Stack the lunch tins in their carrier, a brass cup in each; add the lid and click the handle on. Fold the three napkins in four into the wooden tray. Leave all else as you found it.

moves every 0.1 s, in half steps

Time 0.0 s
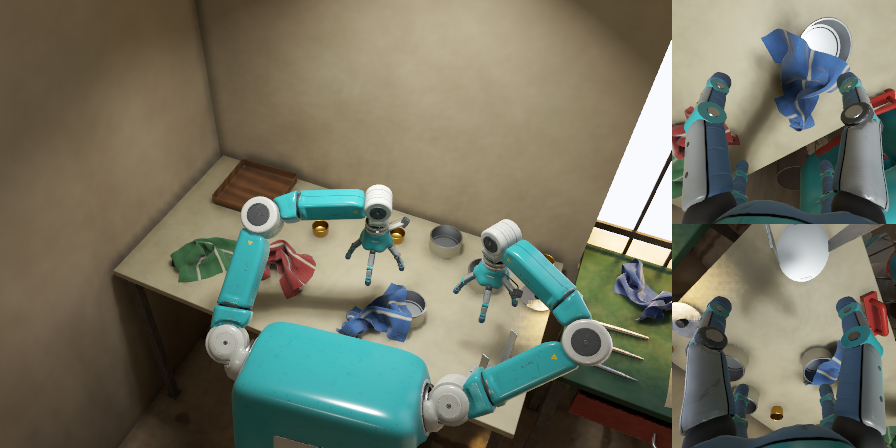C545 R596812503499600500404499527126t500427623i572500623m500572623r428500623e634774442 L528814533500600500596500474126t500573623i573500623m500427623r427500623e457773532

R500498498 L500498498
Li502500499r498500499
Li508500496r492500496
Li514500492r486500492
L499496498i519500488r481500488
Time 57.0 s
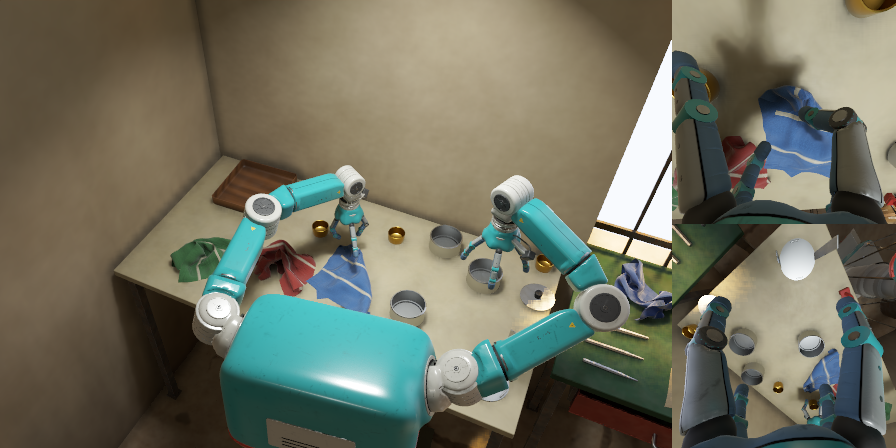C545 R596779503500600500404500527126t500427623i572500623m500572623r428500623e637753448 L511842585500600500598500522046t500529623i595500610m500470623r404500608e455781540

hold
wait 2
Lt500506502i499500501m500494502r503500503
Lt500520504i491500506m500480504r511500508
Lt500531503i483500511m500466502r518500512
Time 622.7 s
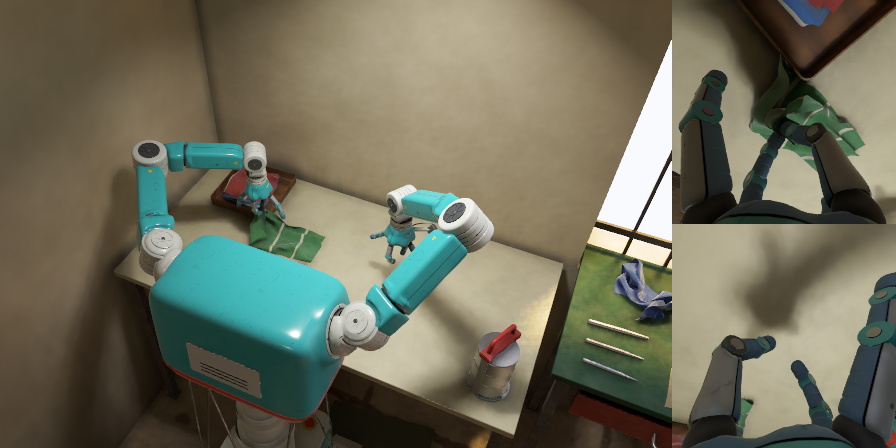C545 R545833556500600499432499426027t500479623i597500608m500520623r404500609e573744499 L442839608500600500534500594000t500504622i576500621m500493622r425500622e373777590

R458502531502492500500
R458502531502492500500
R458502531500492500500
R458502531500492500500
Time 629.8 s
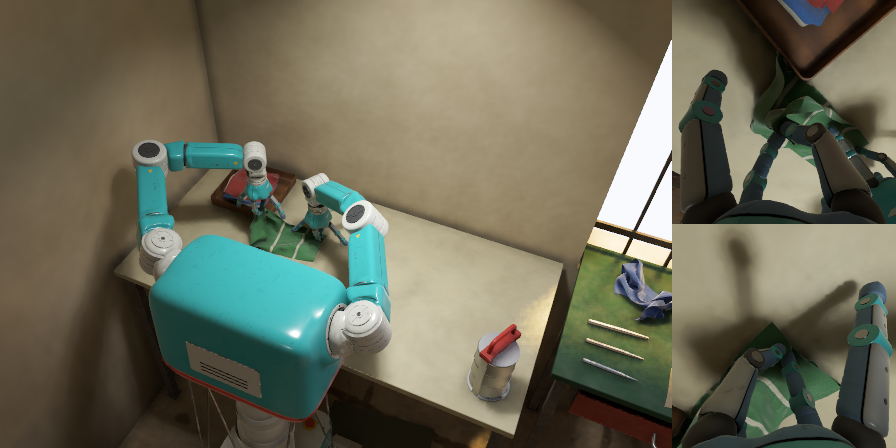C545 R487860598500600500466500406000t500494625i589500615m500503627r413500616e521783537 L442839608500600500534500594000t500504622i576500621m500493622r425500622e373776590

Rm500461469r502500501
Ri494500503r504500503
Ri494500503r505500503
Ri494500503r504500502
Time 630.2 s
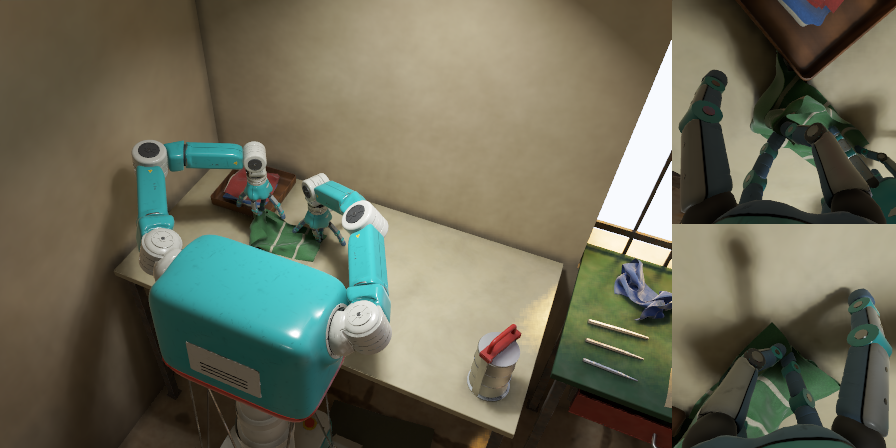C545 R487860598500600500466500406000t500494625i581500619m500503627r418500619e521783537 L442839608500600500534500594000t500504622i576500621m500493622r425500622e373776590

Ri494500503r501500500
Rr501500501
Rr503500502
Rr503500501
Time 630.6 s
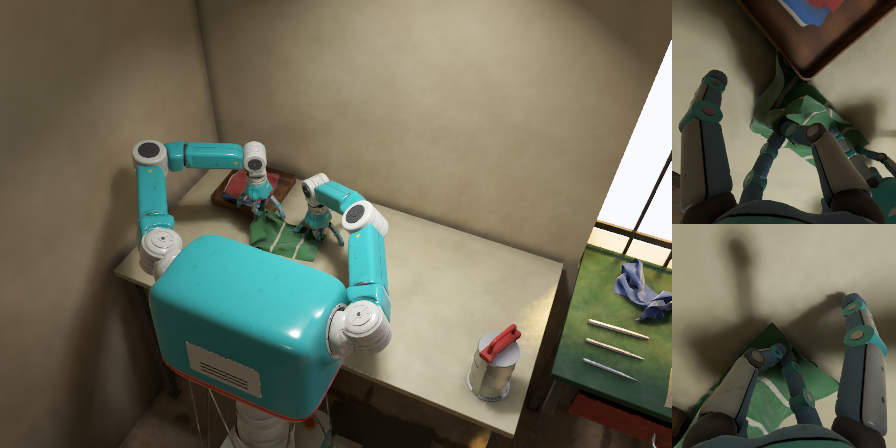C545 R487860598500600500466500406000t500494625i576500622m500503627r420500620e521783537 L442839608500600500534500594000t500504622i576500621m500493622r425500622e373776590

Rr499500499
Rr499500499
Rr502500501
hold
R500496498
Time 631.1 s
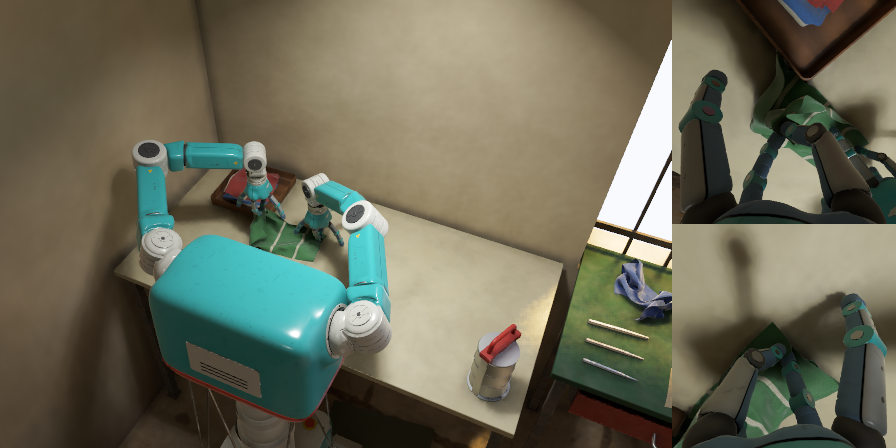C545 R487860598500600500466500406000t500494625i576500622m500503627r422500621e521783537 L442839608500600500534500594000t500504622i576500621m500493622r425500622e373776590

R500492498500498500500
R500486498
R501480496500498500500r501500500
R503476495500498500500
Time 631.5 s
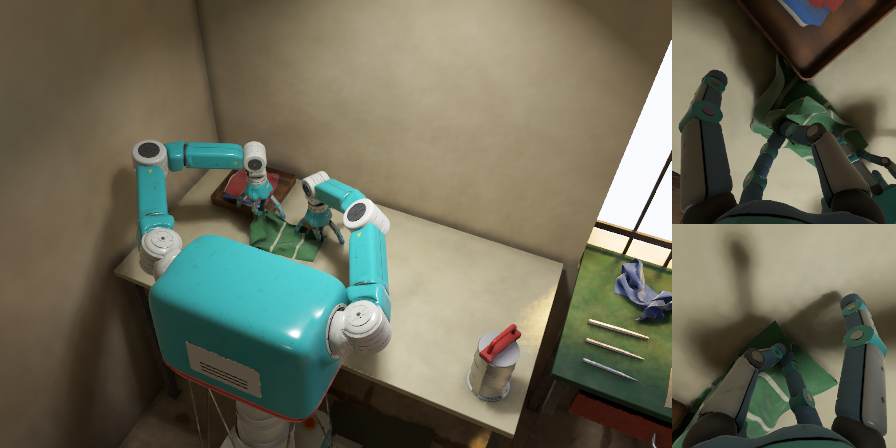C545 R487857597500600500467500405000t500494625i576500622m500503627r423500621e522782537 L442839608500600500534500594000t500504622i576500621m500493622r425500622e373776590

R503476495500496500500r501500500
R501476494r501500500
R501478494500498502500
R503478497500496502500
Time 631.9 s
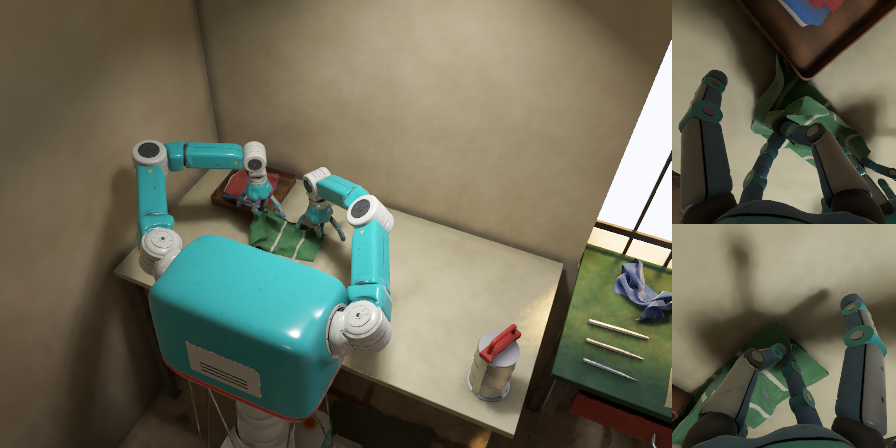C545 R488853597500600500469500405000t500494625i576500622m500503627r425500622e524778537 L442839608500600500534500594000t500504622i576500621m500493622r425500622e373776590

R503476497
R501478496500498500500
R501486496
R500492498
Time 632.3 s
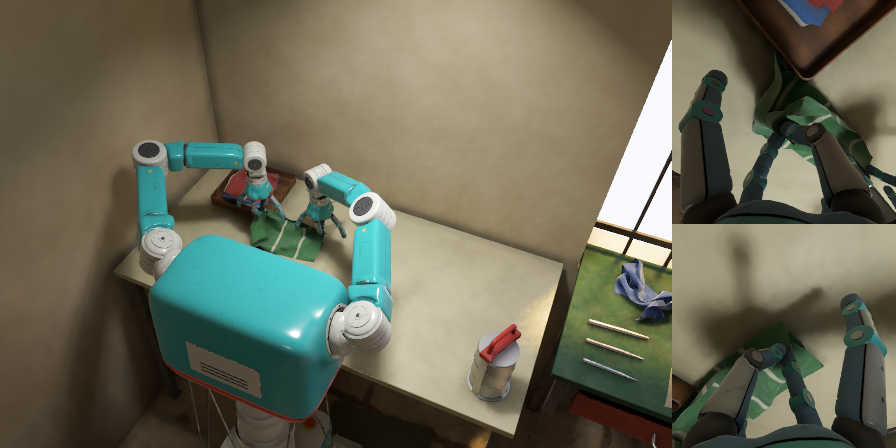C545 R489850596499600500471500404000t500494625i576500622m500503627r425500622e525775537 L442839608500600500534500594000t500504622i576500621m500493622r425500622e373776590

hold
hold
hold
R503488495 L500492498
R508478492 L501486496
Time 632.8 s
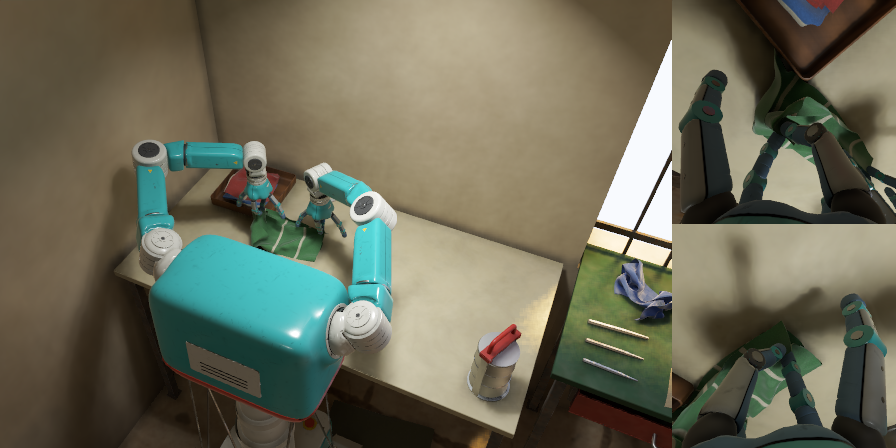C545 R489848596500600500471500404000t500494625i576500622m500503627r425500622e526775537 L443839608500600500534500594000t500504622i576500621m500493622r425500622e373776590

R512464491 L503480495
R515456487 L505476495
R516452485500498498500 L505472495500502500500
R518450484 L505472495
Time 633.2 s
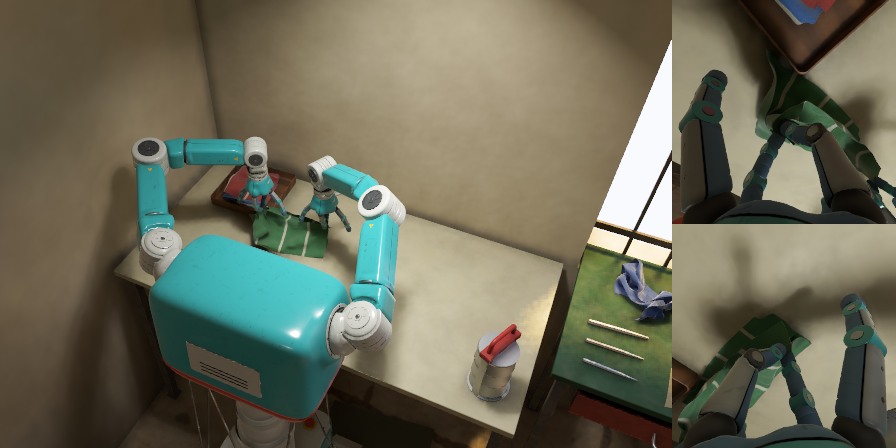C545 R492839593500600500472500404000t500494625i576500622m500503627r425500622e530768535 L444834607500600500535500594000t500504622i576500621m500493622r425500622e374774590

R518448484 L506472493e506484499
R520448484 L508470494e509480498
R520450484 L510468494500502500500
R523452483 L512468494
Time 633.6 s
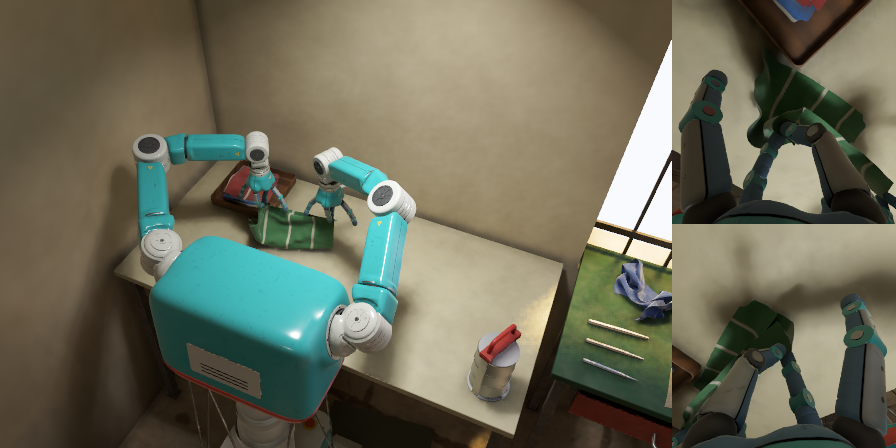C545 R497829590500600500472500404000t500494625i576500622m500503627r425500622e536761532 L446828606500600500536500593000t500504622i576500621m500493622r425500622e375771590

R526448486500502500500e523460481 L518458494500502500500
R529454482 L521456490
R531456483500502500500 L525456491500502500500
R531458483 L525458491
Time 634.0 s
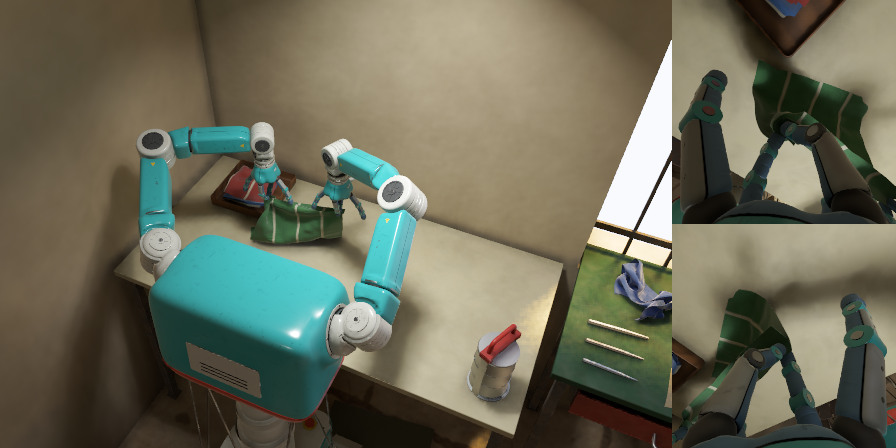C545 R503819587500600500470500404000t500494625i576500622m500503627r425500622e542753527 L450819605500600500537500593000t500505622i576500621m500493622r425500622e379767590

R531456483500502500500 L527456492500502500500
R529454480 L525454491
R529454480498502500500 L525456491500502500500
R531456483 L525456491500502500500
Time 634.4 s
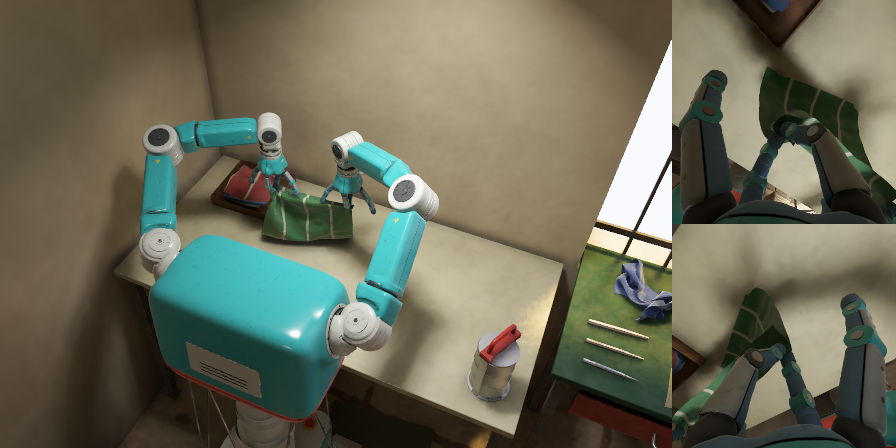C545 R510810583500600500469500405000t500494625i576500622m500503627r425500622e547747522 L456810603500600500538500592000t500505622i576500621m500493622r425500622e385763589

R531456483500502500500 L527454492
R531456483 L525454491500502500500
R530454484500502500500 L527454490
R530454484500504500500 L527456492
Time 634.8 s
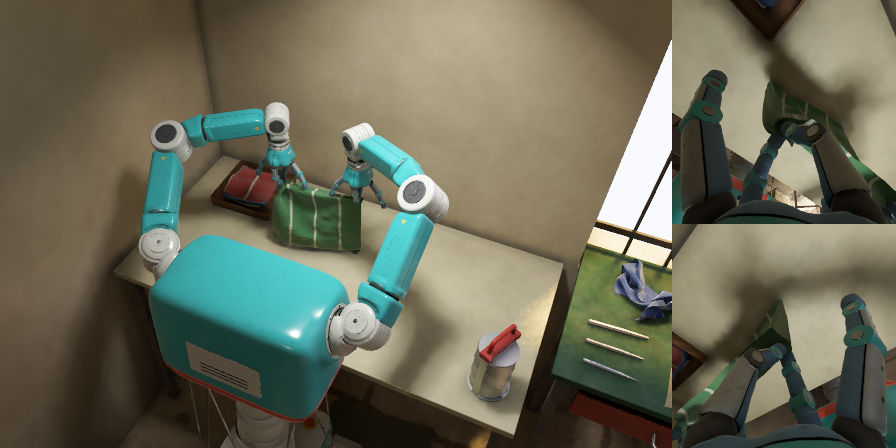C545 R517800580500600500468500405000t500494625i576500622m500503627r425500622e552743517 L462800601500600500539500592000t500505622i576500621m500493622r425500622e391759589

R530454484 L529454492
R529454482 L527454492500502500500
R530454484500502498500 L527454492
R530454484 L527456492
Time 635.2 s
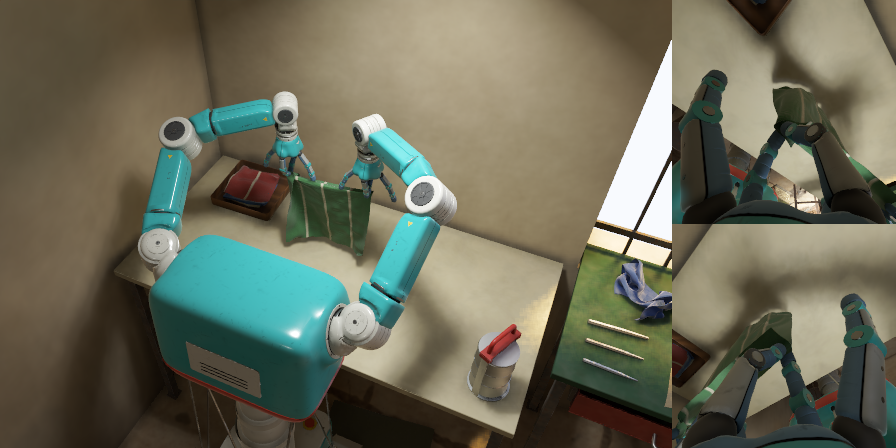C545 R523791577500600500466501406000t500494625i576500622m500503627r425500622e556739512 L469791600500600500540500592000t500505622i576500621m500493622r425500622e399755587

R528458486498502500500 L525460491
R524464487 L520464492
R517474490500502500500 L514472495502500500500
R512480493 L509480498
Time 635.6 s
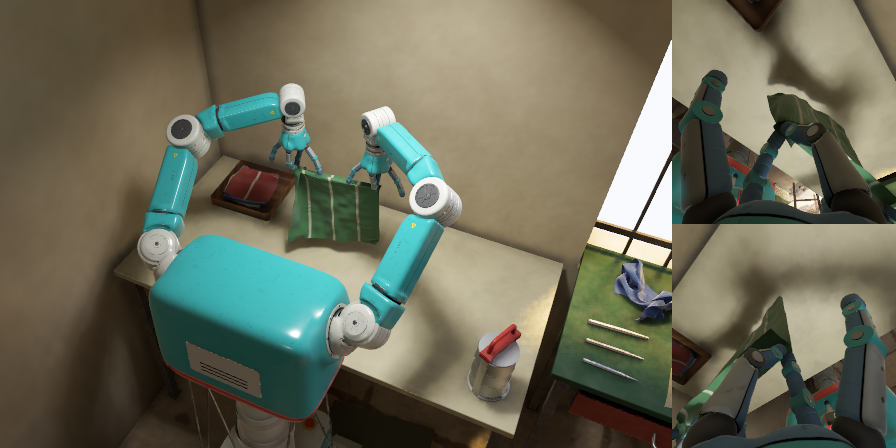C545 R528785575500600500465500406000t500494624i576500622m500503627r425500622e558737508 L473784598500600500540500592000t500505622i576500621m500493622r425500622e405751585

R505488495 L504490499
hold
hold
hold
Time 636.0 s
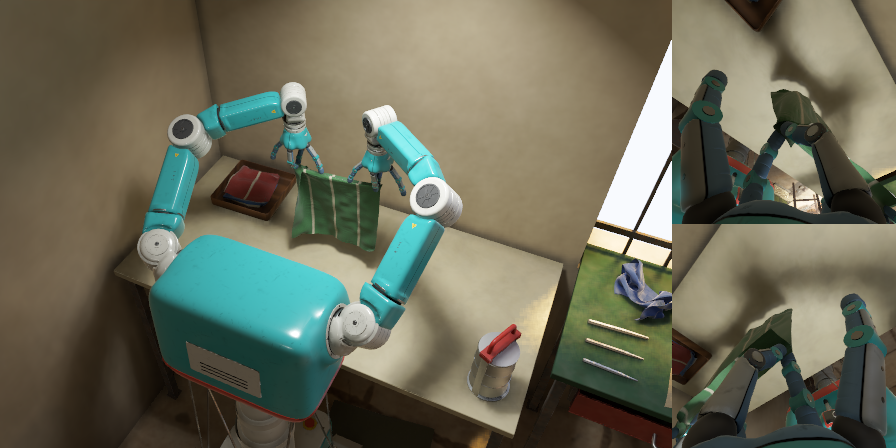C545 R528784574500600500465500406000t500494624i576500622m500503627r425500622e558737508 L474784598500600500540500592000t500505622i576500621m500493622r425500622e406751584

hold
hold
hold
hold
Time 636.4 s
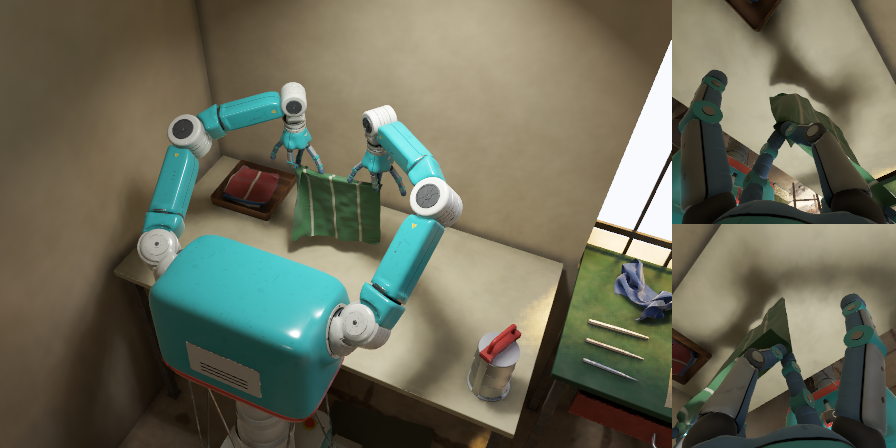C545 R528784574500600500465500406000t500494624i576500622m500503627r425500622e558737508 L474784598500600500540500592000t500505622i576500621m500493622r425500622e406751584

hold
hold
hold
hold
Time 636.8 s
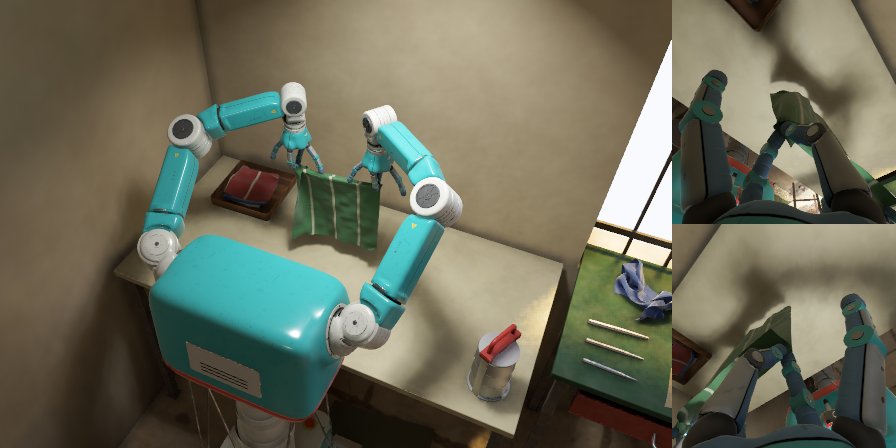C545 R528784574500600500465500406000t500494624i576500622m500503627r425500622e558737508 L474784598500600500540500592000t500505622i576500621m500493622r425500622e406751584

hold
hold
hold
hold
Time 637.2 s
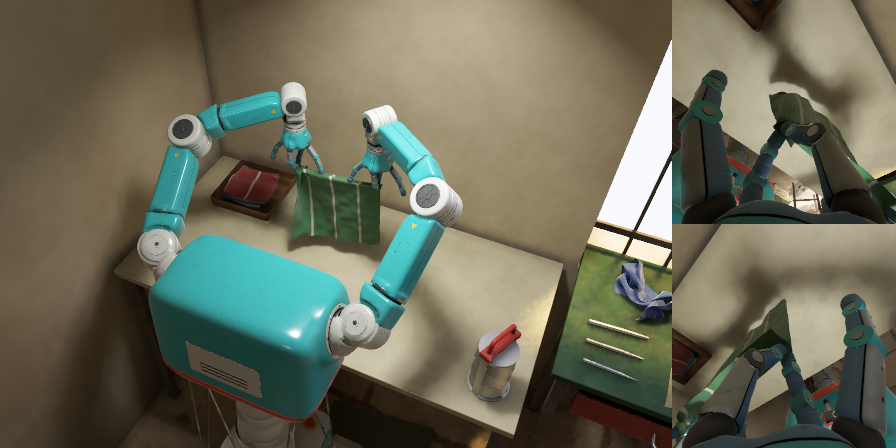C545 R528784574500600500465500406000t500494624i576500622m500503627r425500622e558737508 L474784598500600500540500592000t500505622i576500621m500493622r425500622e406751584

hold
hold
hold
hold
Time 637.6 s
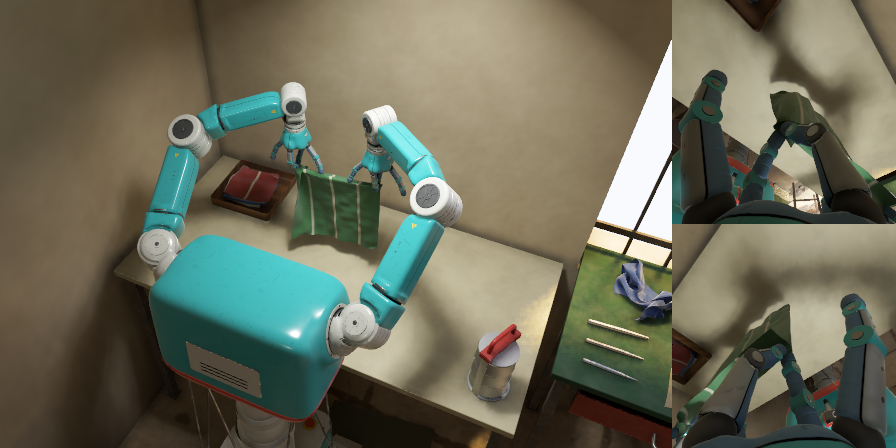C545 R528784574500600500465500406000t500494624i576500622m500503627r425500622e558737508 L474784598500600500540500592000t500505622i576500621m500493622r425500622e406751584

hold
hold
hold
hold
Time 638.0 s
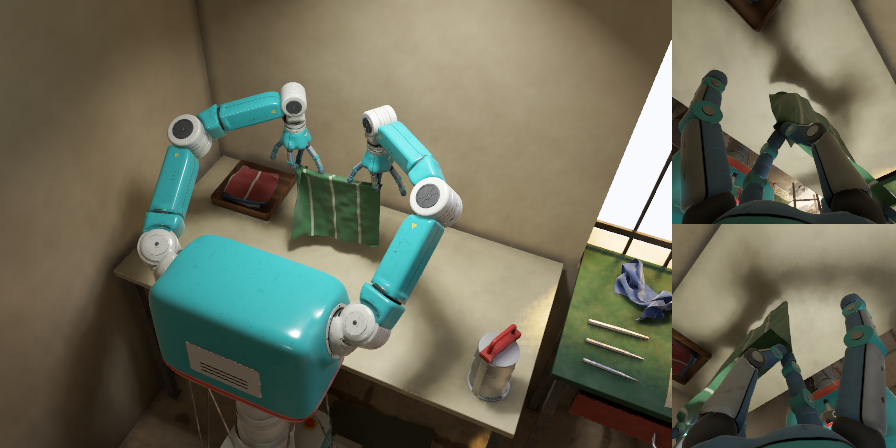C545 R528784574500600500465500406000t500494624i576500622m500503627r425500622e558737508 L474784598500600500540500592000t500505622i576500621m500493622r425500622e406751584

hold
R500500500 L498498501500508500500
L497500503502518500500
R501500502502500499500 L499500504502524500500
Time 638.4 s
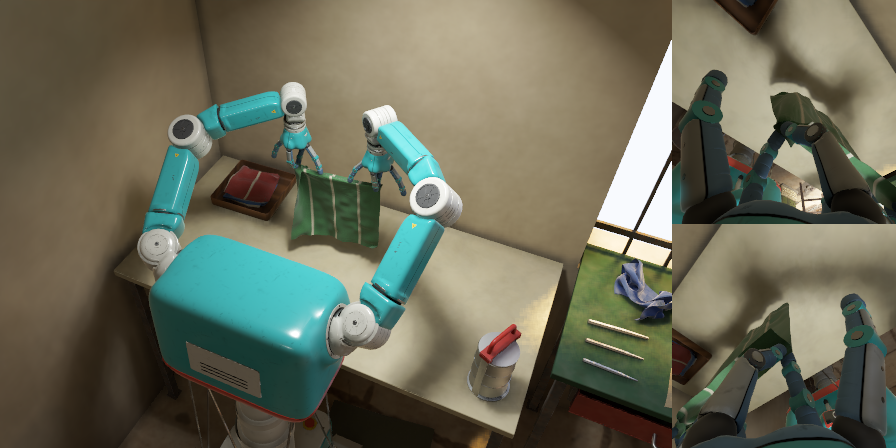C545 R529784575500600500465500406000t500494624i576500622m500503627r425500622e558737508 L474784599500600501548499588000t500505622i576500621m500493622r425500622e406751584

R501500504 L501500504502528500500e501492496
R501502504502500499500 L501502504502534500500
R501502506 L501500506504538501500
R501502506502500499500 L503502507504538501500
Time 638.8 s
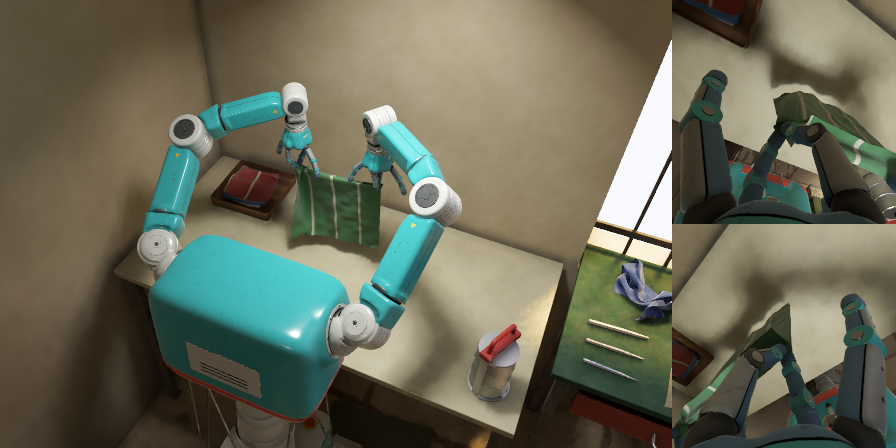C545 R529784576501600502465502406000t500494624i576500622m500503627r425500622e558737509 L474784600500600502569498573000t500505622i576500621m500493622r425500622e407750584

R503500507 L503500507502538500500
R503500505502500499500 L501500504502538500500
R501500506502500499500 L501500504504538499500
R501500506502500499500 L503500505504538499500
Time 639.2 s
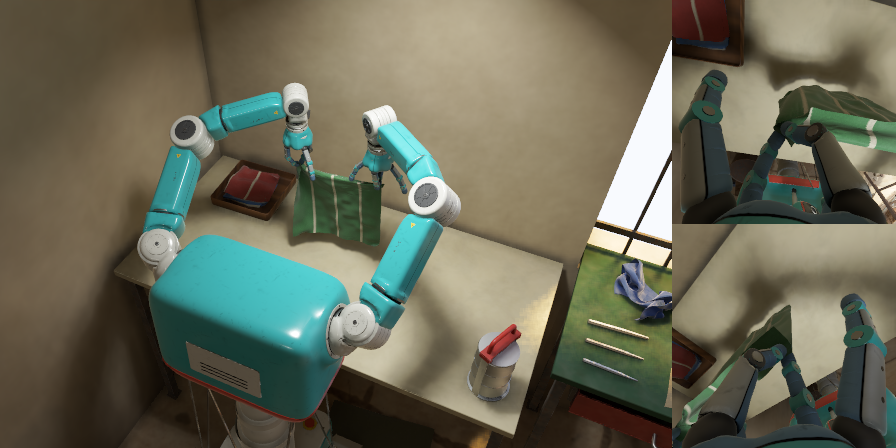C545 R530785578502600503465504406000t500494624i576500622m500503627r425500622e557738509 L475785602501600504587497550000t500505622i576500621m500493622r425500622e407752585

R501500504502500499500 L503498505502538500500
R501500504502500499500 L503498505502536500500
R501500506504502499500 L503500505502536500500e500500500
R501498506 L503500505502538500500
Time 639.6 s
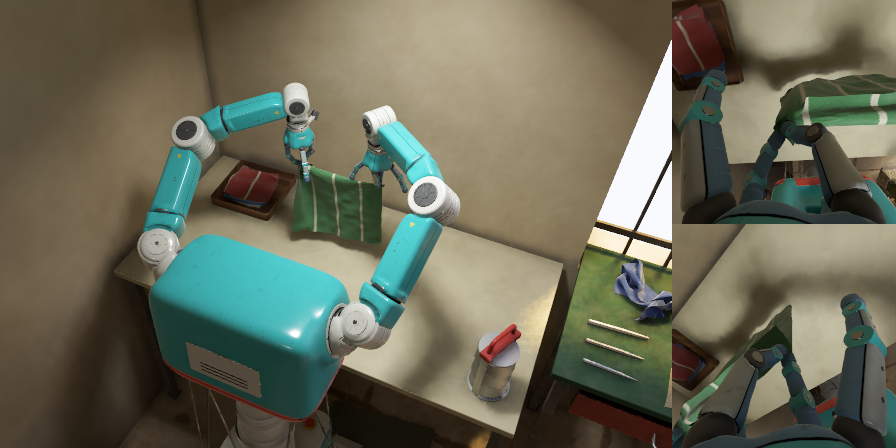C545 R530786580503600506464506407000t500494624i576500622m500503627r425500622e557738510 L476786603502600505597497524000t500505622i576500621m500493622r425500622e408753585

R501498504502500499500 L503498505504538499500
R501500504 L503500505504538501500
R501500506502500499500 L501500504503538503500
R503498505 L503500505503538503500
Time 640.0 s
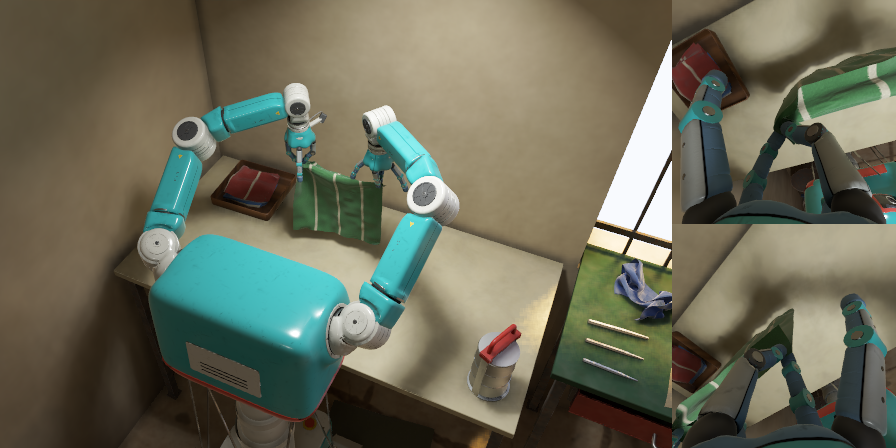C545 R531786581504600507464508407000t500495624i576500622m500503627r425500622e557738510 L477786605502600507600498495000t500505622i576500621m500493622r425500622e408753585

R503498505504500499500 L503498505504538501500
R501500504 L503498505504536501500
R501500504 L503500505503536503500
R503498507502500499500 L503500505503538503500
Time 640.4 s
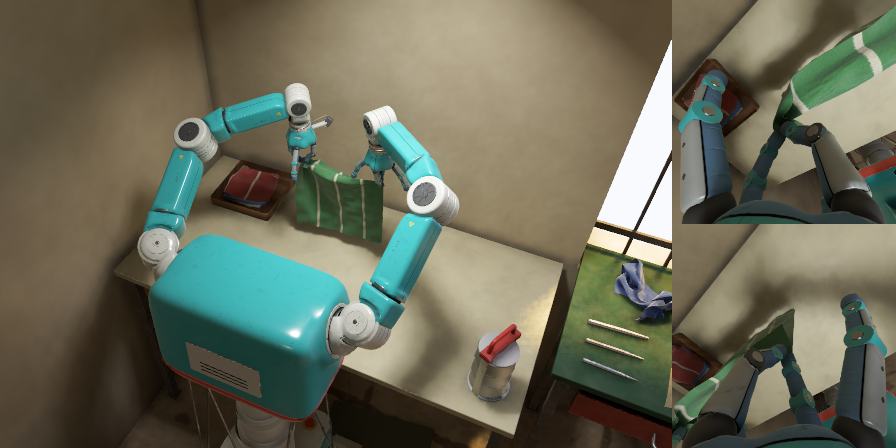C545 R531787583504600509464510407000t500495624i576500622m500503627r425500622e557739511 L478787606503600509594500467000t500505622i576500621m500493622r425500622e409754585

R503498507 L501498504503538503500
R501500504502500499500 L501498504503538503500
R501500502502500499500 L503500505504538501500
R503498505504500499500 L503500505504536501500
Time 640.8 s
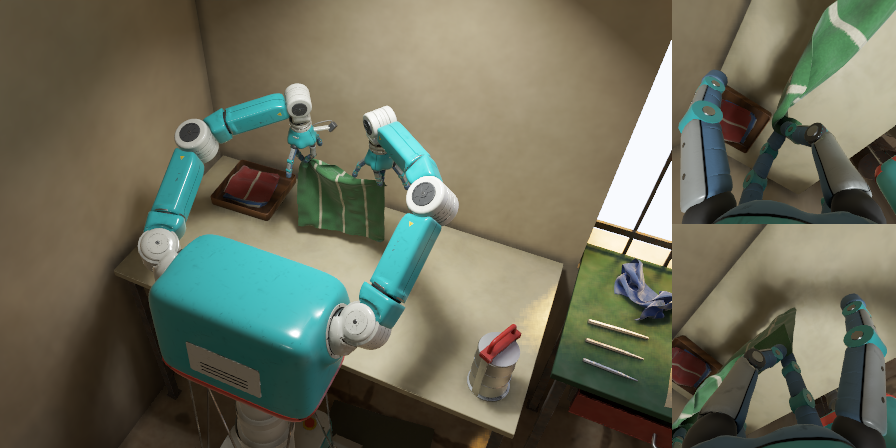C545 R532787584505599511465512407000t500495624i576500622m500503627r425500622e556739511 L479787608504599511581503441000t500505622i576500621m500493622r425500622e409755586

R503498507 L501498506505536503500
R503500505 L501498506505538503500
R503500505502500499500 L503500505503538503500
R503500505 L503500505503538503500
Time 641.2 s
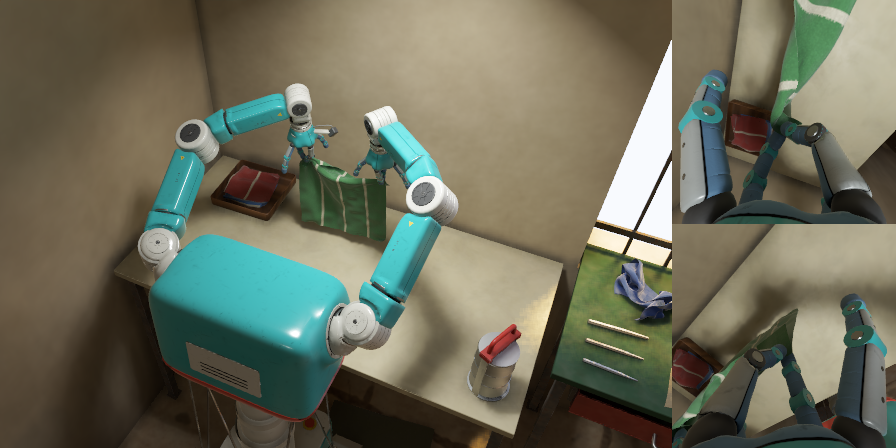C545 R533788586506599512465514407000t500495624i576500622m500503627r425500622e556739512 L479788610505599513561507421000t500505622i576500621m500493622r425500622e410756586

R503498505502500499500 L503500505503538503500
R503500505502500499500 L503500505505536503500
R503500505502500499500 L503500505505536505500
R503500505504500499500 L503500505505538505500
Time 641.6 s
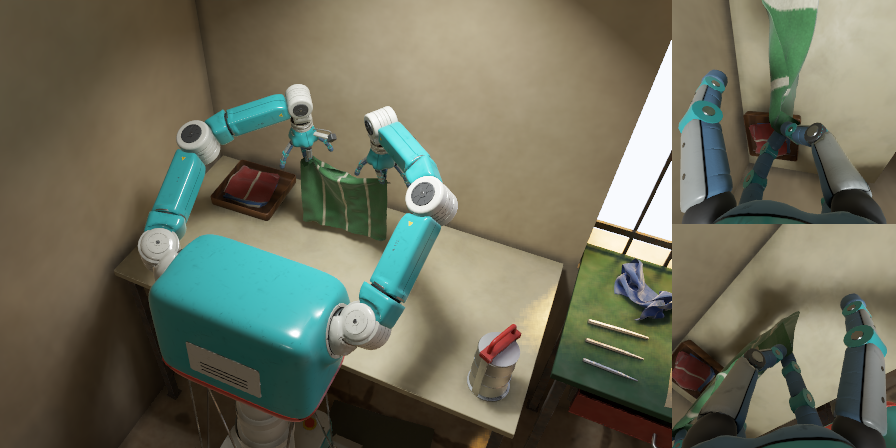C545 R534788588507599514465516408000t500495624i576500622m500504627r425500622e556740512 L480788611505599514536511408000t500505622i576500621m500493622r425500622e410757586

R503500507 L501500506505538505500
R503500507502500499500 L501498506505536503500
R503500507502500499500 L503498507505536503500
R501498504 L503500507505538505500
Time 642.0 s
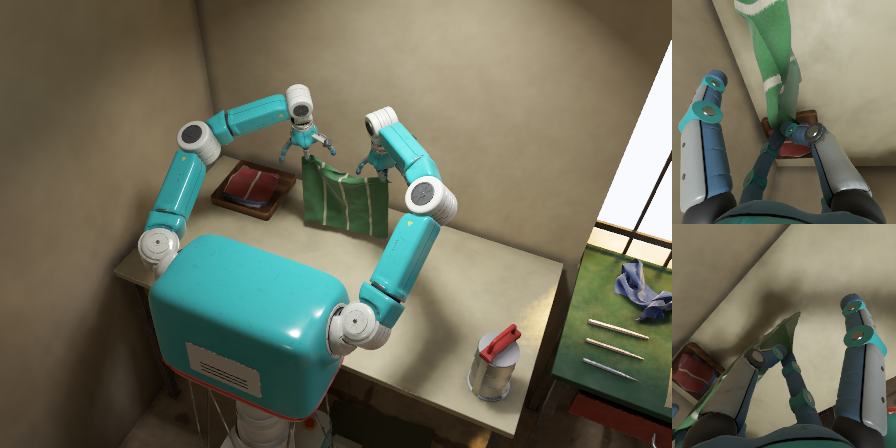C545 R534789589508598516465518408000t500495624i576500622m500504627r425500622e556740513 L480789613507598516509516402000t500505622i576500621m500493622r425500622e410758586

R501498504502500499500 L503500505505538505500
R503500505504500499500 L501500506505536505500
R503500505 L501500506505536505500
R503498505502500499500 L503500505505534503500
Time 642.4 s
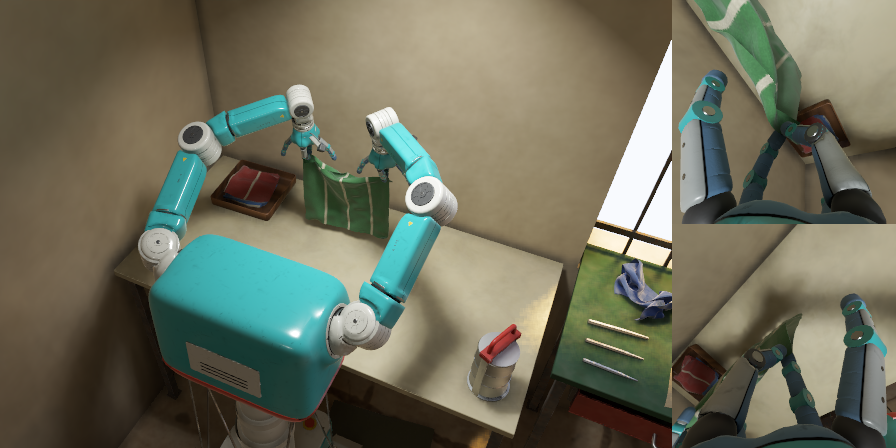C545 R535789591508598518465520408000t500495624i576500622m500504627r425500622e556741513 L481789615507598518481519404000t500505622i576500621m500493622r425500622e411758587

R501498504t500525482 L501498502503528503500
R499498504 L500498502503520503500
R501498502502500500500 L500498502503514503500
L500498500502508500500
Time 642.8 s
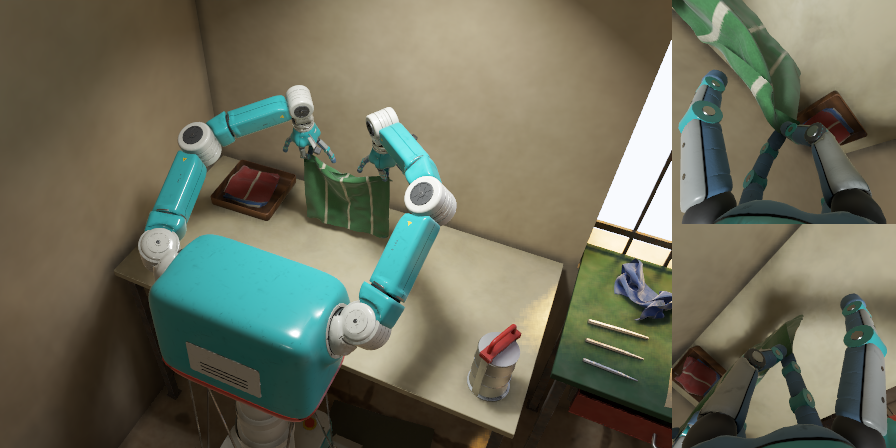C545 R536790592508598519465521409000t500495624i576500622m500504627r425500622e556741513 L481790616508598519467521408000t500505622i576500621m500493622r425500622e411759587

L500496498500502500500
hold
hold
hold
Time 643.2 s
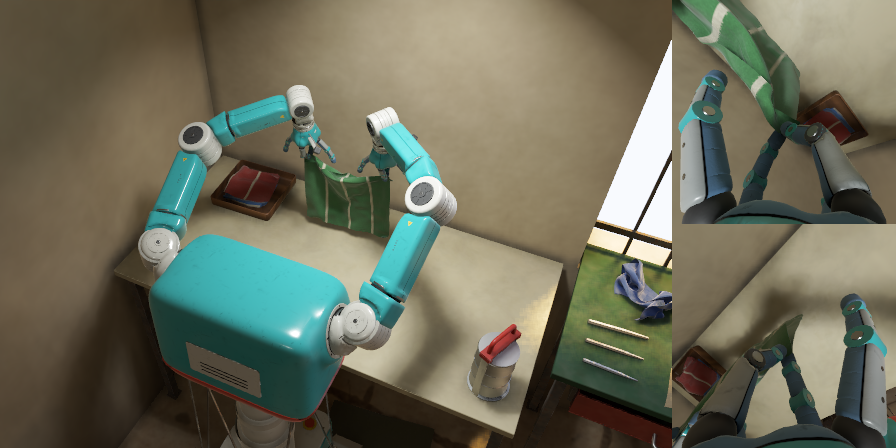C545 R536790592508598519465521409000t500495624i576500622m500504627r425500622e556741513 L482790616508598519467521408000t500505622i576500621m500493622r425500622e411759587

hold
hold
hold
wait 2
R501504502502500499500 L501504504
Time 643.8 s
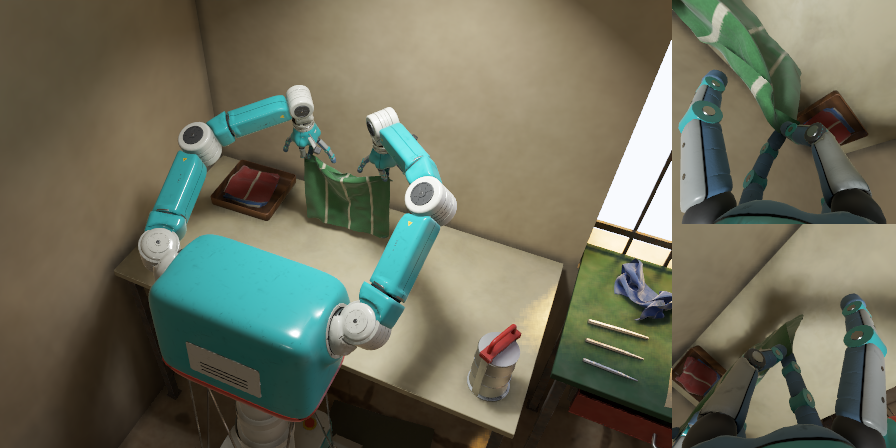C545 R536790592508598519465521409000t500495624i576500622m500504627r425500622e556741513 L482790616508598519467521408000t500505622i576500621m500493622r425500622e411759587

R504510507 L502510511502502499500
R509518512504500499500 L505516515504504499500
R510522517505498497500 L506520520507504497500
R510528517505498497500 L506526518
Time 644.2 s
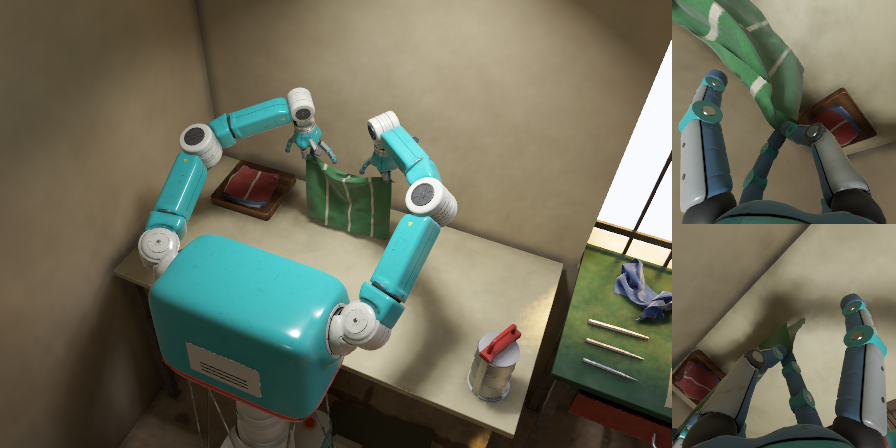C545 R538794595510597522466524409000t500495624i576500622m500504627r425500622e557743514 L483793619510597522465524409000t500505622i576500621m500493622r425500622e411761587

R508532516504500499500e500512508 L504532517504502499500
R508538510 L503534513
R503538503 L501534502
R497532487 L493530486
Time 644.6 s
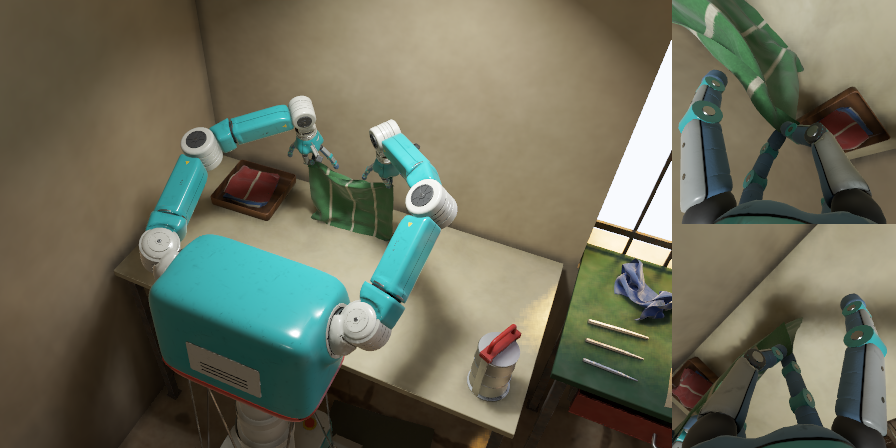C545 R539802598510597523466525409000t500495624i576500622m500504627r425500622e557746516 L484801622510597523464525410000t500505622i576500621m500493622r425500622e411765589

R490522473 L486520474
R486514464 L483514465
R484510461 L484512461
R484510461 L482510461
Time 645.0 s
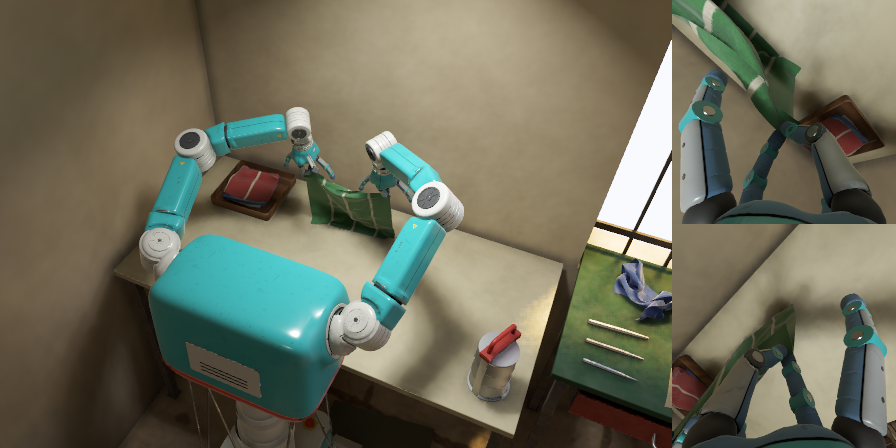C545 R537807591510597523466526410000t500495624i576500622m500504627r425500622e561745513 L481806616510597524464526410000t500505622i576500621m500494622r425500622e405767590

R482512461 L483510459
R484512461 L480512461
R486514462 L482514461
R486516464 L484516463
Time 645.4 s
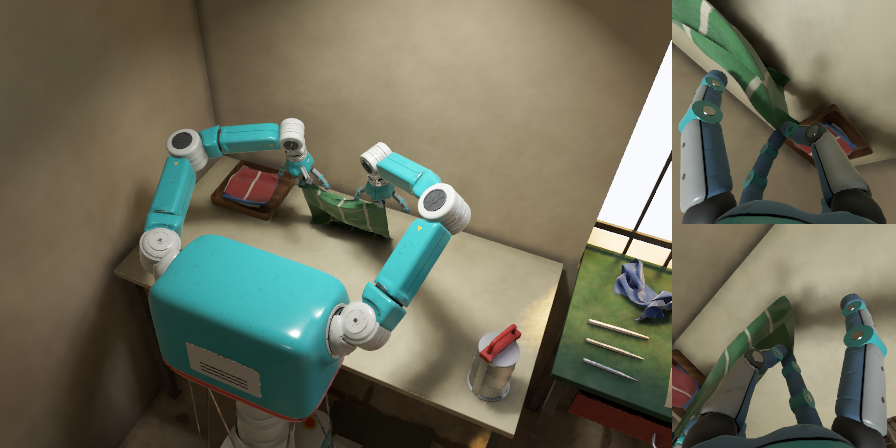C545 R533810583510597523466526410000t500495624i576500622m500504627r425500622e564743509 L477809607510597524464526410000t500505622i576500621m500494622r425500622e400768591

R484518463 L486518464
R485522466 L485522466
R487524468e502494492 L487524468
R488526471 L486526470498500500500
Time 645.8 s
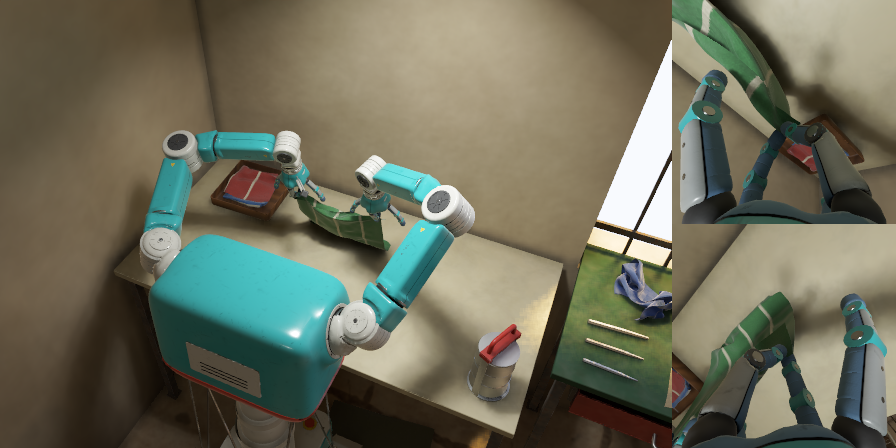C545 R530816576510597523466525410000t500495624i576500622m500504627r425500622e565742507 L474815600510597524464526410000t500505622i576500621m500493622r425500622e396770592

R488526473 L486526472e487506501
R488526473 L486526472498500501500
R489526469 L489526469
R487526468 L489528469
